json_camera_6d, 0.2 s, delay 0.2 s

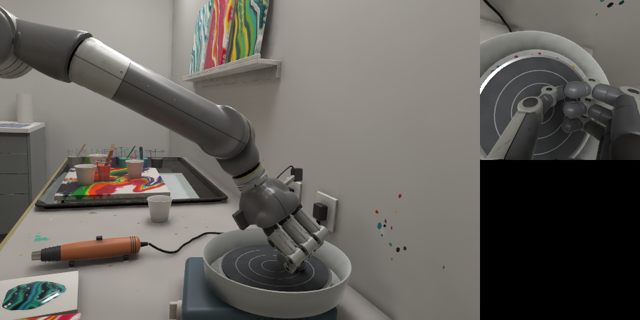R 110 191 657, 48 85 22, 44 -2 -90, 0, tips 0 1 175, 30 14 132, 0 15 132, -30 14 132. Camera 391, 6 -99 -16
{"arm": {"position": [0.110, 0.191, 0.657], "rotation": [0.757, -0.528, 0.384, 0.442, -0.018, -0.897], "gripper": 0.000, "thumb": [0.000, 0.001, 0.175], "index": [0.030, 0.014, 0.132], "middle": [0.000, 0.015, 0.132], "ring": [-0.030, 0.014, 0.132]}}

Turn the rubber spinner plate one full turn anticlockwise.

{"arm": {"position": [0.093, 0.185, 0.707], "rotation": [0.756, -0.530, 0.384, 0.442, -0.019, -0.897], "gripper": 0.000, "thumb": [0.000, -0.002, 0.178], "index": [0.030, 0.014, 0.132], "middle": [0.000, 0.015, 0.132], "ring": [-0.030, 0.014, 0.132]}}
